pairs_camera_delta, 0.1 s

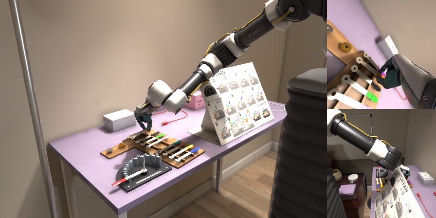R -72 80 1124, 16 81 56, -77 -25 59, 1, tips 15 35 124, 16 59 125, 7 44 71, -10 41 63, -22 40 57. Base. Camera 508, -1 -94 -34

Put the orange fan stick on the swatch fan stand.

position x=-13 y=+5 z=-42 rotation rx=+0.0 ry=-14.6 rz=-5.3 grip=-1 thumb thumb_x=+1 thumb_y=+3 thumb_z=-1 index index_x=+0 index_y=-2 index_z=+0 middle middle_x=+0 middle_y=+0 middle_z=+0 ring ring_x=+0 ring_y=+0 ring_z=+0 little little_x=+0 little_y=+0 little_z=+0 | base forward=+0 left=+0 turn_left=+0.0
